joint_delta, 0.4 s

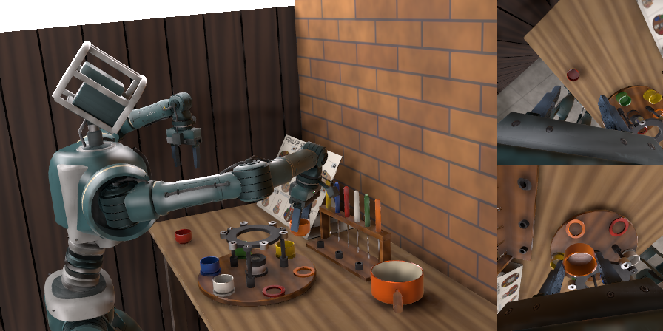R joints 98 25 -101 67 -66 87 -91, 541 -124 174, -17 19 -97, -75 -66 1, 56. L joints 113 77 -89 121 -73 107 -93, 342 335 276, 0 1 -100, 65 -76 -1, 71. Torso joints 380. Base. Camera -104 -1618 803, 31 91 -27, 94 -34 -8

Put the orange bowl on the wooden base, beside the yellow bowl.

R427491463486471414474490 L500500500500500501500500
